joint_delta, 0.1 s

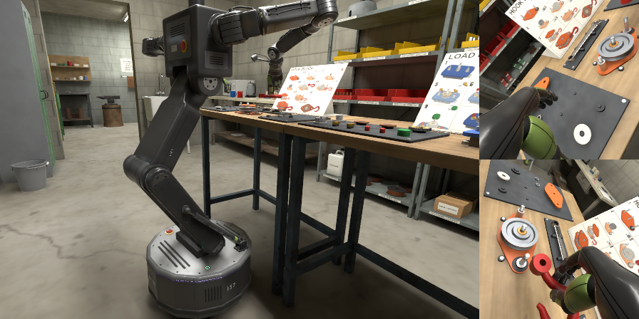R joints 106 40 -118 125 59 -42 56, 412 -53 965, -1 1 -100, 71 70 0, 10, tips 13 34 124, 22 59 125, 5 61 124, -10 43 56, -22 42 51. L joints 53 95 -60 114 102 -48 -20, 395 386 977, -2 0 -100, -82 57 2, 96, tips 15 16 121, 21 -109 122, 4 -110 124, -13 -110 120, -29 -107 100. Torso joints 444. Base. Camera -593 -1010 996, 62 74 -26, 77 -64 1

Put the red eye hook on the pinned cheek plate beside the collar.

R475457536513442404649490t506537481i498479490m500487493r499500500l500500500 Lt500500500m500500500r500500500 B500500500
